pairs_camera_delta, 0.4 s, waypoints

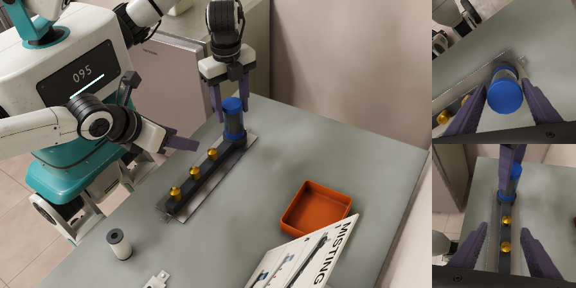R -77 -10 797, 51 13 85, 76 39 -51, 59. L 42 -84 915, 11 71 70, 87 -40 28, 62. Base. Camera 695, -10 -71 -70

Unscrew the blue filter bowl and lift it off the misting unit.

R: position x=-1 y=+0 z=-1 | L: position x=+0 y=+0 z=+0 rotation rx=+0.0 ry=+0.0 rz=-0.1 grip=-21 | base forward=+0 left=+0 turn_left=+0.0
